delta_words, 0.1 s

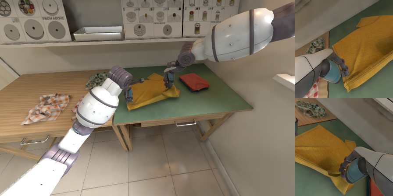R 154 435 542, 7 98 -20, -33 21 92, 0, tips 22 55 151, 35 65 154, 6 65 153. L -123 494 453, 7 98 -18, 31 -20 -93, 0, tips 22 -66 146, 36 -58 151, 6 -62 152. Base. Head -9 46. Camera 1322, 0 72 70, 100 0 0

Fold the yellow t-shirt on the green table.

R left 8 down 4 away 20 tipnear 1 ccw 4t504527487i493480489m501491496 L left 3 down 1 away 7 tipnear 1t503484492i493509495m501506497 B500500500 E499500
